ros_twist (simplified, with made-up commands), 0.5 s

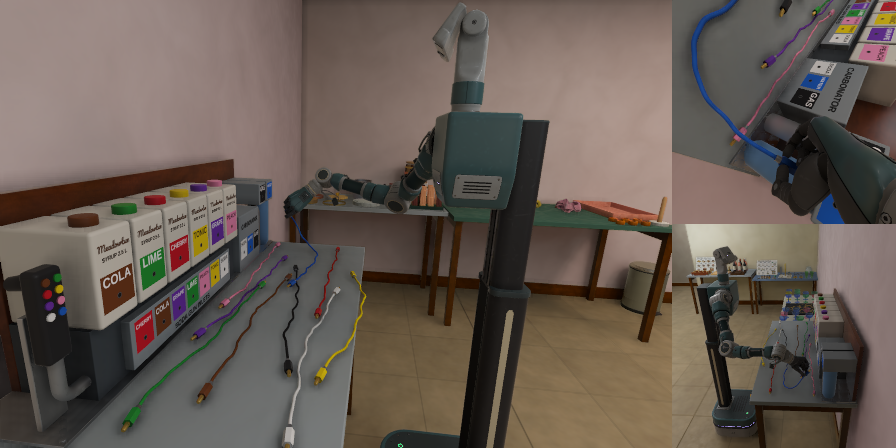R 626 -499 961, 68 -41 -61, 29 91 -28, 4, tips 17 33 106, 18 60 108, 6 45 62, -10 44 56, -22 42 50. Base. Camera 260 977 1290, 11 -97 -23, -99 -12 3

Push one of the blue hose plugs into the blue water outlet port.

twist: {linear: {x: -0.043, y: 0.010, z: -0.093}, angular: {x: 0.31, y: -0.05, z: -0.33}}
gripper: {position: 0.000}
thumb: {thumb_x: 0.000, thumb_y: 0.000, thumb_z: 0.000}
index: {index_x: 0.000, index_y: 0.000, index_z: 0.000}
middle: {middle_x: 0.000, middle_y: 0.000, middle_z: 0.000}
ring: {ring_x: 0.000, ring_y: 0.000, ring_z: 0.000}
little: {little_x: 0.000, little_y: 0.000, little_z: 0.000}
cmd_vel: {linear: {x: 0.000, y: 0.000}, angular: {z: 0.000}}
